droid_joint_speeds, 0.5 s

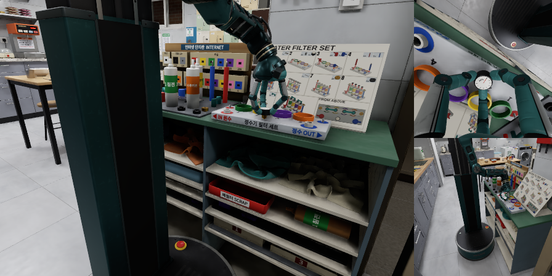R joints -89 9 72 -41 -81 -86, 156 344 821, 0 1 -100, -100 -4 0, 29, tips 0 -22 151, 20 12 151, -20 12 151. Torso joints 825. Base. Camera 392 -347 983, -52 78 -35, 83 56 2

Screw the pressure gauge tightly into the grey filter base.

[0.21, 0.48, -0.74, 0.73, -0.84, 1.83, 0.90, 0.000, 0.000, 0.000, -0.002, 0.000, -0.001, 0.002, -0.001, -0.001, 0.000, 0.000, 0.000, 0.000]
